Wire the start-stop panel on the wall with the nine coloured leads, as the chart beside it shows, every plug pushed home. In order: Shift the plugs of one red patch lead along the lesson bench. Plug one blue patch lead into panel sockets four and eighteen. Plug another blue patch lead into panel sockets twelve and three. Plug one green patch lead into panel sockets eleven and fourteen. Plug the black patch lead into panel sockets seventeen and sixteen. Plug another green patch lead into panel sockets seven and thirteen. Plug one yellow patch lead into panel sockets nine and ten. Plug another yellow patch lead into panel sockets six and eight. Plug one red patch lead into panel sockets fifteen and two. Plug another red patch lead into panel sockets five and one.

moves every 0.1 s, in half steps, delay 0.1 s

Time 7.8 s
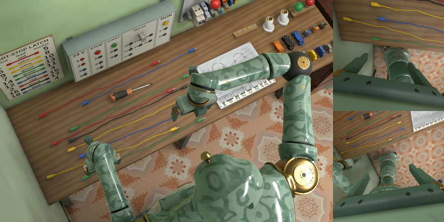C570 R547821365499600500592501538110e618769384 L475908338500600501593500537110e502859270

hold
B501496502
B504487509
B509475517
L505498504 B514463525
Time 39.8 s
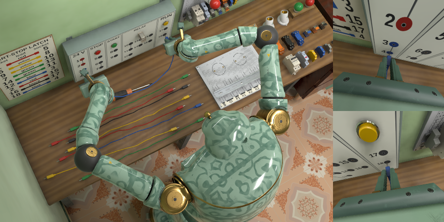C570 R537904477468573560588500548011e625842449 L455917434467573560588500548011e466852333

L496500508
R498500504
hold
R498498504 L498500504
R496498511 L495500509501502502500
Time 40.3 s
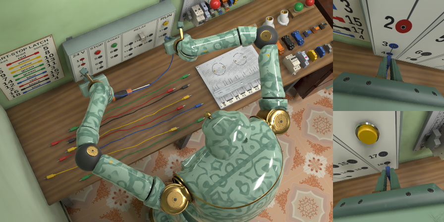C570 R537904477468573560588500547011e624842449 L455917435467573560588500548011e466852334

R492500519504498502500 L491500517
R490500523505500503500 L486502524504500502500
R489500524 L483502526
R489500521 L484502522
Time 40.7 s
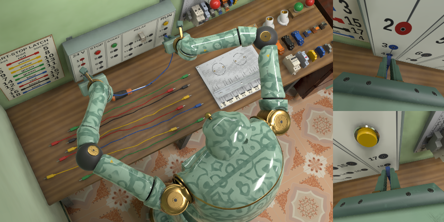C570 R536905479467573560588500548011e624843449 L454917436468573560588500548011e466853335

R490500520504500502500
hold
hold
R490502523505500503500 L484502522507500505500
R490504526507500505500 L483502526
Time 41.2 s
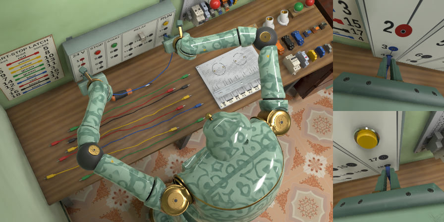C570 R536905479468573560588500548011e623843449 L454917436468573560588500548011e467853336

R490504526
hold
hold
hold
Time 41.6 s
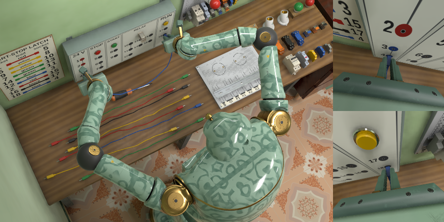C570 R536905480466572561588501548011e623844450 L454917436468573560588500547011e467853336

hold
R497504510 L490502513
R503504500503500500510 L497502500507500505510
R504504499 L499502498
hold
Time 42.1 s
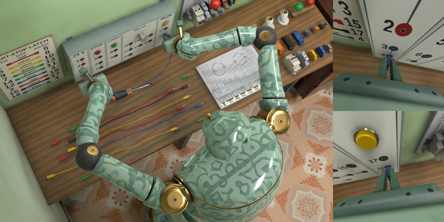C570 R536905480466571561588500548016e624844450 L454917436467572561588500547012e466853335

hold
R502494493 L502494496
R509482483500502500500 L508484484500498500500
R518468468500506500500 L514470469500496500500
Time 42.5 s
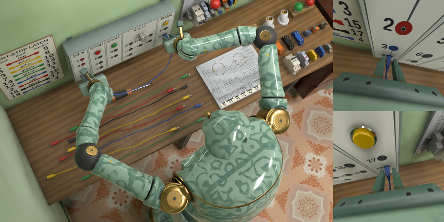C570 R536905480466571562588500548021e624844450 L454918436466571562588500547021e466853334

R528462455501518502500 L516466452502484499500
R534470446500530500500 L514470440502472499500
R535482444500538500500 L509480437499466498500
R535492444499540498500 L504486434499464498500
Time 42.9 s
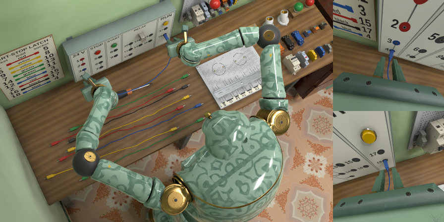C570 R541899473471571565591501540021e625837447 L456912429462570560584500554021e465848328

R538502445497540500500 L501492433499464498500
R538510445498538501500 L498498433499462498500
R536520446500540500500 L495504432499462498500
R536528449499540498500 L494510431499464498500
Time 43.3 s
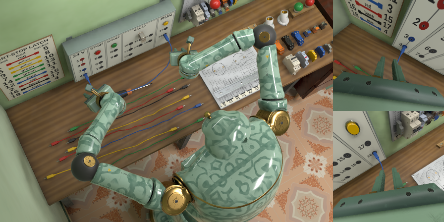C570 R549899460492572569599501510021e618832443 L457910413447571546565499576021e465844324

R533532451499538498500 L493516432499464498500
R533536451497538500500 L491522433497462500500
R533538451498540501500 L491524436497462500500
R533540451498540501500 L492526438499462498500
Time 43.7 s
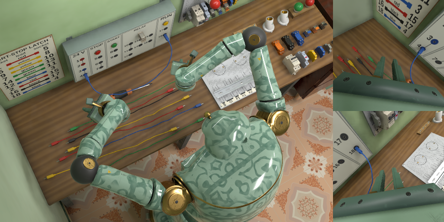C570 R556906450511572568598501483021e608832441 L455913399438572531543499590021e464843322

R530540451499538498500 L493530437499462498500
R530540451499538498500 L493532437499464498500
R531540452498538501500e471544505 L495532438499464498500
R530542454498540501500e475552507 L495534438499462498500
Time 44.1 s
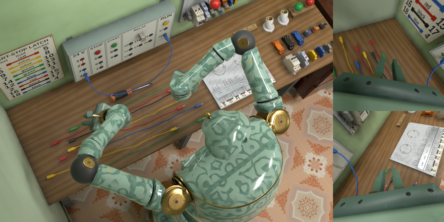C570 R563914440530573562590501456021e600838440 L453919387433573513518499598021e464844322

R530544454497538500500 L497534441499464498500
R529544452500538500500 L497532441499464498500
R529546452500538500500 L497536438499464498500
R525544455498538501500 L496536442499464498500
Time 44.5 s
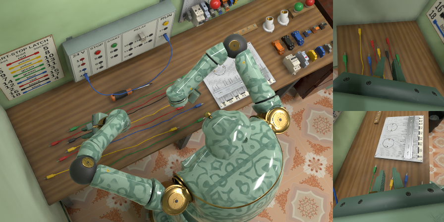C570 R569923430545573551574501433021e595848441 L453926374432574495492499600021e463847322

R525546455497538500500 L498538446499464498500
R523546459498536501500 L500536449499464498500
R520540467498530501500 L501532459500472500500
R513530477498522501500 L499524473500480500500
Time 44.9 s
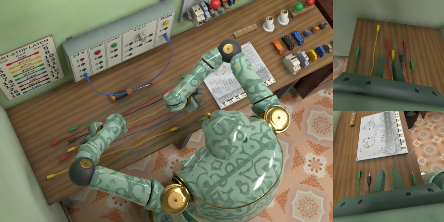C570 R574932422556574537555500417021e594861443 L452933364436574479469500595021e462852321

R506518488500512500500 L500514487500488500500
R503508495500506500500 L502506493
hold
hold
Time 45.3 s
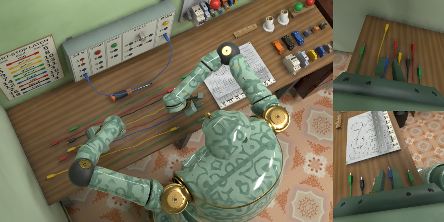C570 R576938418561574529543500410021e594866444 L452938359439574471457500590021e461855321

hold
hold
R501514502 L499514498500498500500
R502530503500502500500 L495530497
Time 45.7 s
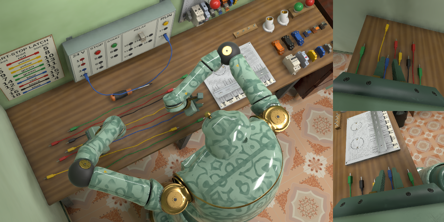C570 R576938418560574529543500410021e595866444 L452938359439574471457500590021e461855321

R504538502 L495538497500498500500
R503536500e502534499 L498536497500498500500
R502532499 L500532497
R502526499 L500526497
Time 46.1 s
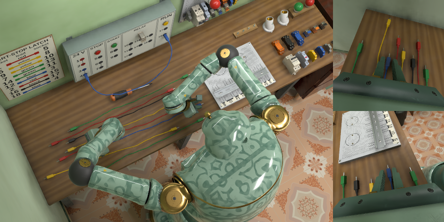C570 R576945418561574528542500409021e595872444 L451945358440574470455500590021e461859323

R500516500 L500514500
hold
hold
R502498499500500500479 L502498499500500500479
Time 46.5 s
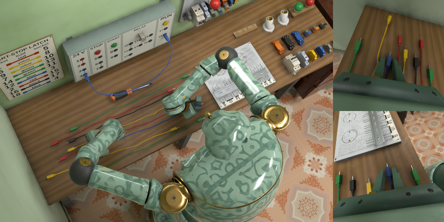C570 R576948418561574528542500409021e594875443 L451948358440574470455500589021e461862324

hold
hold
hold
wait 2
R498474501 L501478502
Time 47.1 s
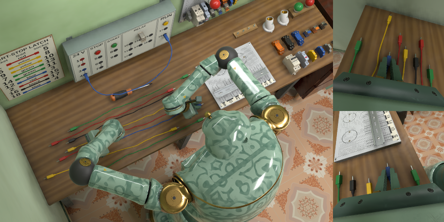C570 R576948418561574528542500409011e594875443 L451948358440574470455500589011e461862324

R492452503500494500500 L501456507500506500500
R476444509500482500500 L500446523500518500500
R459446512500470500500 L501448537500528500500
R445450518500464500500 L500454548500534500500
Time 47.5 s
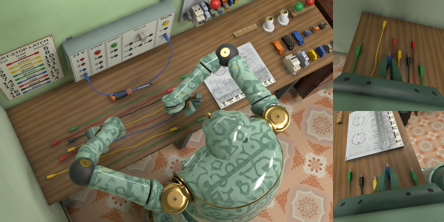C570 R574941419559574531547500412011e593868443 L451941360438574473460500592011e461857322

R442454520500462500500 L501458553500536500500
R443456522502460499500 L505460555501536502500
R443456522503460500500 L505460555501536502500
R442456523501460502500 L505462555501536502500
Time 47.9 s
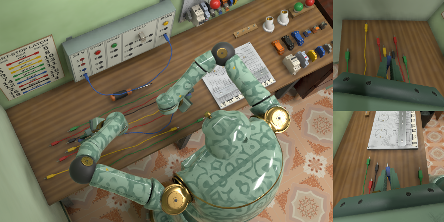C570 R561930424547574548572500430011e587856437 L451931372433574492488500599011e463850323

R442456523500462500500e492462483 L505462555500536500500
R442456523500462500500 L506460556500538500500
R442460523500462500500 L506462553500538500500
R439460525501462502500 L509460554503536500500
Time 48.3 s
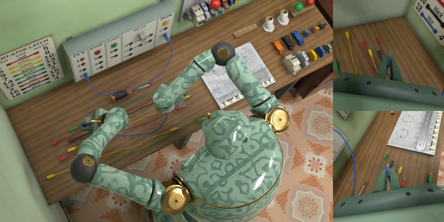C570 R549921429532574560588500453011e584847433 L452923384433574510515500599011e464846323

R440462527501462502500 L509462554503536500500
R439464530500460500500 L510464555500536500500
R438470531500460500500 L512466557500536500500
R436476532500462500500 L511468560501536502500
